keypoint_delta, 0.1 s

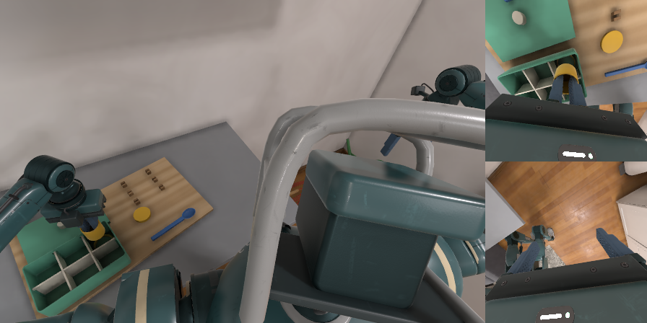R 492 449 496, 0 100 0, 97 0 24, 110. L -333 604 301, 0 100 0, 97 0 22, 13. Base. Camera 725, 6 74 67, 100 -9 0

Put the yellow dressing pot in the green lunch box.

R500500500 L501513500504499502495499500 B500500500
